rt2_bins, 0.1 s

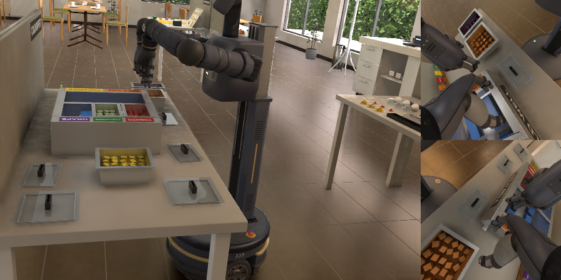R 397 -142 154, 3 -37 -93, 14 92 -37, 68, tips 15 5 124, 23 88 125, 7 88 125, -10 40 66, -21 39 60. L 420 33 170, 13 41 -90, 11 90 42, 68, tips 15 -5 124, 24 -88 126, 7 -88 126, -9 -40 66, -21 -39 59. Base. Camera 907 1735 576, -40 -85 -34, -92 39 9

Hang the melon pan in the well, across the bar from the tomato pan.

0 120 107 124 128 131 127 75 128 128 128 128 128 128 128 128 128 128 128 128 128 128 128 120 106 125 126 131 129 75 128 128 128 128 128 128 128 128 128 128 128 128 128 128 128 128 128 128
